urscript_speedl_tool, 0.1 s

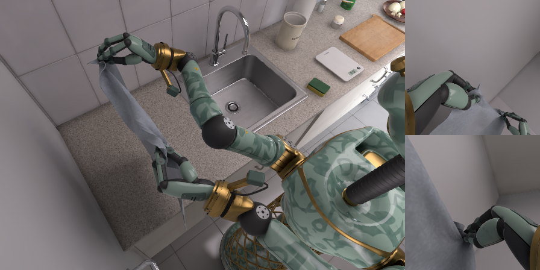R -196 391 428, -95 18 -24, -17 -98 -5, 0, tips 12 32 104, 18 39 105, 4 38 105. L -50 392 210, -45 -13 88, 88 9 46, 0, tips 14 -40 102, 19 -46 107, 4 -31 101. Camera 1867, 4 85 52, 100 -5 0

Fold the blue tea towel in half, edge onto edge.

speedl(in_tool([0.090, 0.096, 0.149, -0.38, -0.29, -0.02]), a=5) # right
rq_move(255) # right
set_thumb([0.000, 0.000, 0.000]) # right
set_index([0.000, 0.000, 0.000]) # right
set_middle([0.000, 0.000, 0.000]) # right
speedl(in_tool([0.070, -0.106, -0.026, 0.26, 0.10, 0.15]), a=5) # left
rq_move(255) # left
set_thumb([0.000, 0.000, 0.000]) # left
set_index([0.000, 0.000, 0.000]) # left
set_middle([0.000, 0.000, 0.000]) # left
